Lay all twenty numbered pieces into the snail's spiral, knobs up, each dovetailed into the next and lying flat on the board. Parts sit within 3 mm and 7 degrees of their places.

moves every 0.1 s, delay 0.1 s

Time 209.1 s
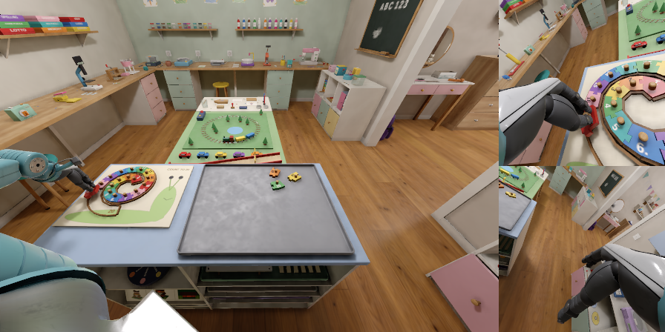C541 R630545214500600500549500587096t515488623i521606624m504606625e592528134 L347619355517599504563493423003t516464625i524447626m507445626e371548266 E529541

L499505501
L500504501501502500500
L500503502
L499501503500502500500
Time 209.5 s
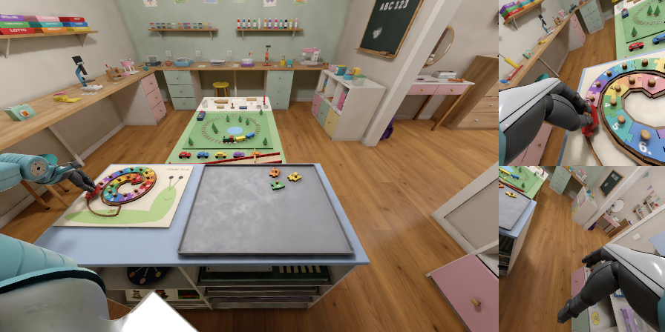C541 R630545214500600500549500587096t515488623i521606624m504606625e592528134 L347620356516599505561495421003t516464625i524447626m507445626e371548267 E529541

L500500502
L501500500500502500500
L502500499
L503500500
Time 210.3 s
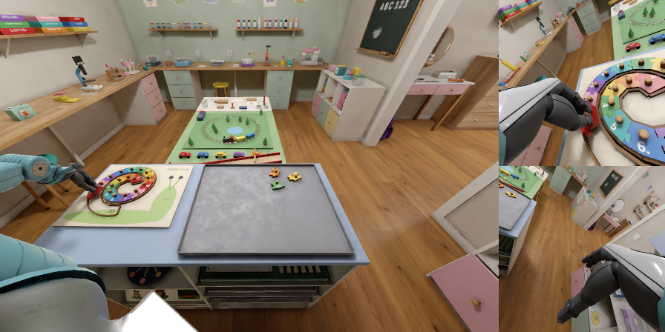C541 R630545214500600500549500587096t515488623i521606624m504606625e592528134 L347621356515599505559495419003t516464625i524447626m507445626e371548267 E529541

L501502499501500505500
L500501499500500504500
L500501500499500504500
L500501500498500505500
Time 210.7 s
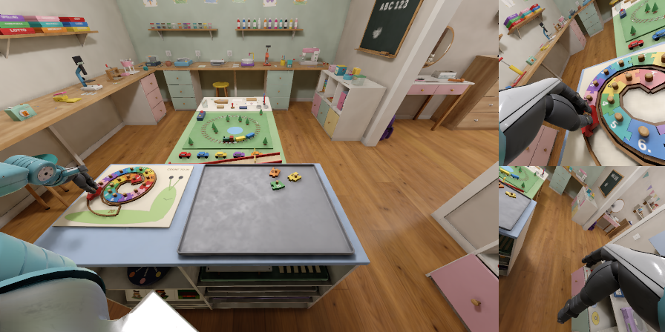C541 R630545214500600500549500587096t515488623i521606624m504606625e592528134 L347622356508600505559500419003t516464625i524447626m507445626e371547266 E529541

L501503500497500505500
L502504500497499506500
L502505501
L502505501499500502500
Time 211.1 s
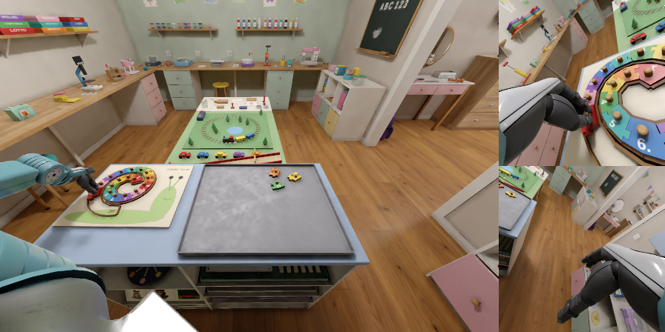C541 R630545214500600500549500587096t515488623i521606624m504606625e592528134 L348623356500600502559502420003t516464625i524447626m507445626e371547268 E529541

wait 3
Lt500496498i500502499m500502499
L500500500t500499500i500499500m500501500
Lt500501500m500499500
L501499500t500502500i499498500m500498500
L501498500t500502500i499498500m500497500
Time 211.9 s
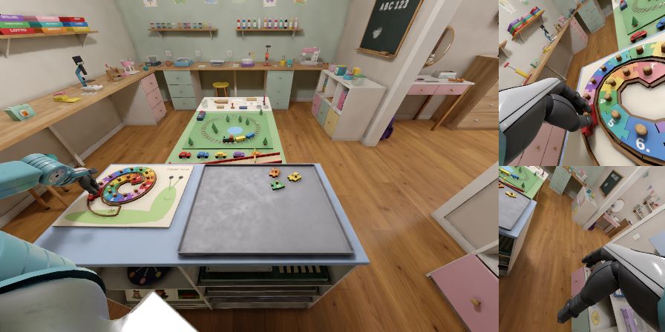C541 R630545214500600500549500587096t515488623i521606624m504606625e592528134 L348624356499600501559502419005t516465625i525445626m507444626e371547269 E529541

L500496500t500503500i500497500m500497500
L500491500t500507500i500489500m500492500
L503486501i500489500m500492500
L515483503500502501500t500504499i500493499m500494499
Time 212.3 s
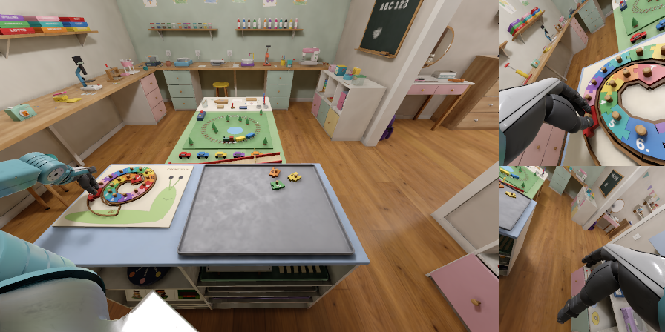C541 R630545214500600500549500587096t515488623i521606624m504606625e592528134 L348621356499600501559502419017t516470625i524439626m507438626e371546268 E529541

L530483505500505500500
L547489508500508500500e500501500
L558496510500509500500t499500500e501503505
L564500511499510500500e502501511
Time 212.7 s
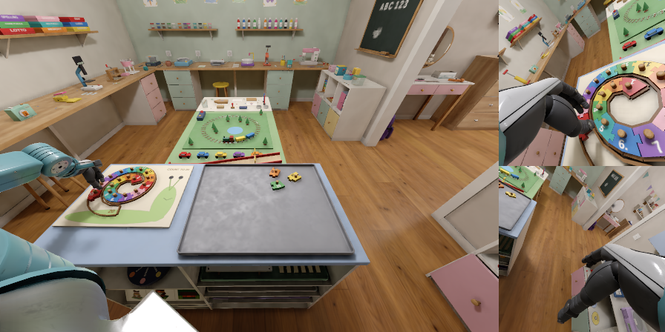C541 R629545214500600500549500587096t515488623i521606624m504606625e592528134 L363615358499600502552502415023t516473624i524434625m507434625e371546267 E529541

L565500511499510499500e504501519
L565500511499510499500
L566500511500510500500
L566500511500510500500
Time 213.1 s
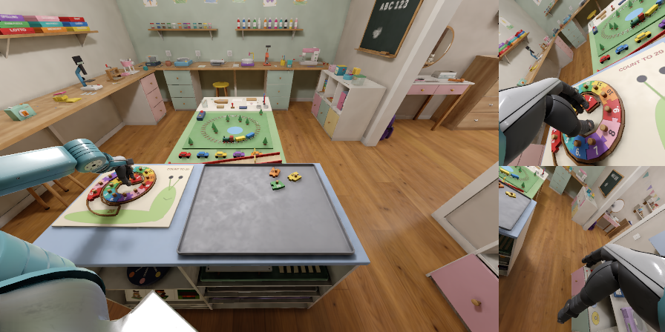C541 R629544214500600500549500587096t515488623i521606624m504606625e592528134 L386615362499600501541501409023t515473624i524434625m507434625e372545273 E529541

L565500511500510499500
L565500511500510499500
L566500511500511500500
L566500511499511500500
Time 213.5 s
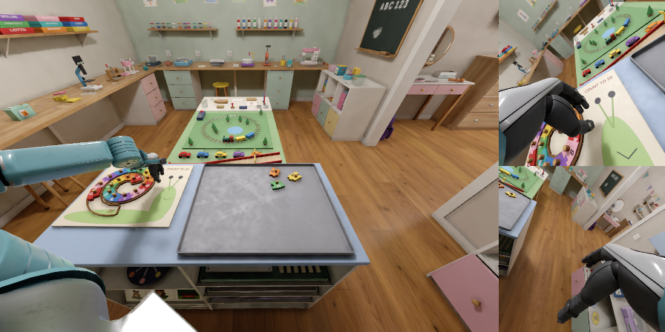C541 R629544214500600500549500587096t515488623i521606624m504606625e592528134 L417615367499600501526502403023t515473624i524434625m507434625e379544291 E529541

L565500511499510500500
L565500511500510499500e531494541
L565500511500510499500e535493539
L565499512500510500500
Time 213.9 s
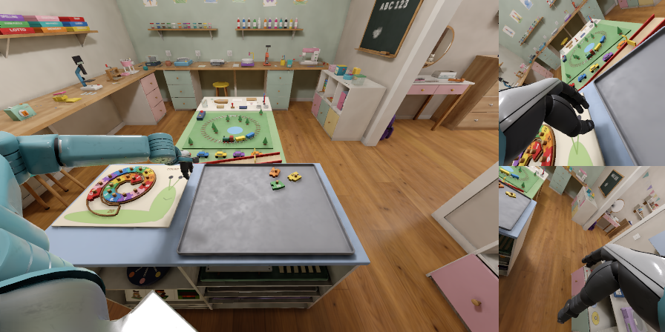C541 R629545214500600500549500587096t515488623i521606624m504606625e592528134 L444615372500600501511501401023t515473624i524434625m507434625e392543309 E529541

L566501510500510500500
L566500511500510499500
L565500511500511499500
L565499511500511500500e549499524
